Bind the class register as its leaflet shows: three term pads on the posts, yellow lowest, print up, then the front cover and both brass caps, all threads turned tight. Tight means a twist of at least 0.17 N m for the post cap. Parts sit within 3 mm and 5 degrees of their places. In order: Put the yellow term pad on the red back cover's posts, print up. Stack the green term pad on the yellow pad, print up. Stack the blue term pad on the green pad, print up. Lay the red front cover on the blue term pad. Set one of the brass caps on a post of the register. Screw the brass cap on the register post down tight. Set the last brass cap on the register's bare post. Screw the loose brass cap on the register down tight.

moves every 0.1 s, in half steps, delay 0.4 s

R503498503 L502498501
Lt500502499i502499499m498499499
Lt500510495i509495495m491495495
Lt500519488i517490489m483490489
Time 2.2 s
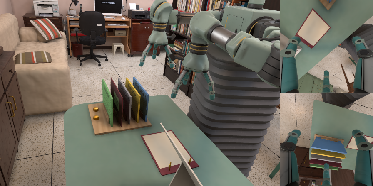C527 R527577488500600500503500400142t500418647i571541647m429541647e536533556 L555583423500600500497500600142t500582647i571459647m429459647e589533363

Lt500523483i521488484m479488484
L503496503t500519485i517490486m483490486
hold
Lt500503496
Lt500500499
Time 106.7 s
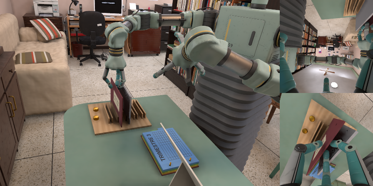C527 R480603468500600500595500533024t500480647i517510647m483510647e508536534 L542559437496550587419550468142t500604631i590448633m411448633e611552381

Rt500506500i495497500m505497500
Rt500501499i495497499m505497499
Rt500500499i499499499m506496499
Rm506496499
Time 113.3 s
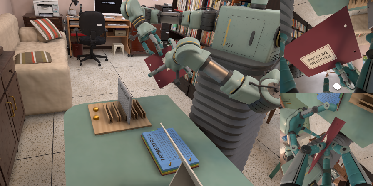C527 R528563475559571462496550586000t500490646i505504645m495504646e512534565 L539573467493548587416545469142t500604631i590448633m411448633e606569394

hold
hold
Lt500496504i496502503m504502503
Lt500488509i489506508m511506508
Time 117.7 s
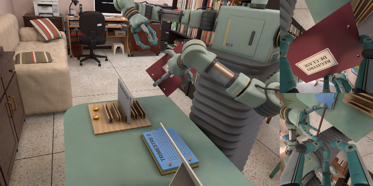C527 R519556488559571461496550586025t500480646i518510647m482510647e515530572 L541582460483563576432548445142t500593639i582453638m420454639e612569387

L516538443473462475500
L516538443473462475500
L515538441474462477500
L515538441472464477500
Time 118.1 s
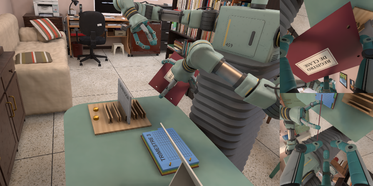C527 R519556488559571462496550586025t500480646i518510647m482510647e515530572 L543589451478575562450546426142t500593639i582453638m420454639e616567383

L516538443472464477500
L516538443472464477500
L516538443473464475500
L514538442473462475500
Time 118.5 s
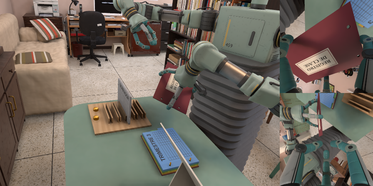C527 R519556488559571462496550586025t500480646i518510647m482510647e515530572 L545595442477586546472540413142t500593639i582453638m420454639e617564381

L514538442472462477500
L514538443472462477500
L514538443472464477500
L515536445474466477500
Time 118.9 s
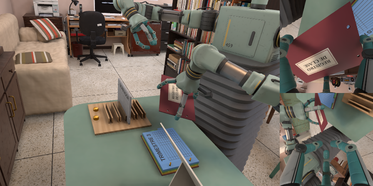C527 R519556488559571462496550586025t500480646i518510647m482510647e515530572 L547602432482594529495529404142t500593639i582453638m420454639e617560380

L512534450477468478500
L510528457480474483500
L510520470486480488500t500495502i484505507m513504505
L507512481491488492500
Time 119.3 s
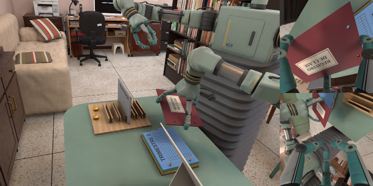C527 R519556488559571462496550587025t500480646i518510647m482510647e515530572 L549609423490599512517514402142t500593639i582453638m420454639e615557380

L505504490
hold
hold
hold
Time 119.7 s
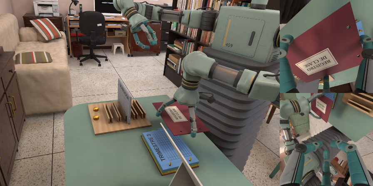C527 R519556488559571462496550587025t500480646i518510647m482510647e515530572 L550613417498600501531502405142t500593639i581453638m419454639e613556381

hold
Li485506507m514505506
L500500500
L495506497
L486518494
L474534491
L465546488
